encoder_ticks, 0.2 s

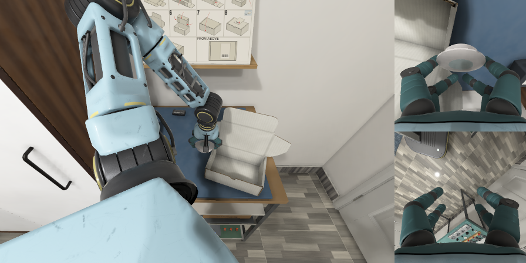R joints 80 62 -58 129 98 -108 51, 370 -211 319, 7 1 -100, 96 28 7, 59, tips 18 -37 131, 19 38 131, -19 38 131, -19 -37 131. L joints -4 129 -34 135 77 -41 16, 311 439 146, 11 23 -97, -86 51 2, 66, tips 18 42 131, 19 -40 131, -19 -11 126, -19 12 126. Torso joints 750. Base. Head 63 46. Camera 90 72 651, 31 62 -72, 89 -46 0
2958,2751,1387,3519,3158,815,2626,59,18,-37,131,19,38,131,-19,38,131,-19,-37,131,2006,3514,1667,3584,2923,1576,2233,66,18,42,131,19,-40,131,-19,-11,126,-19,12,126,750,0,0,2048,2764,2571

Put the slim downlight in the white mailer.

2957,2751,1387,3517,3158,816,2624,59,18,-38,131,19,38,131,-19,38,130,-19,-38,131,1690,3463,2052,3615,2729,1323,2588,51,18,24,129,19,-12,126,-19,-11,126,-19,12,126,749,0,0,2048,2764,2571
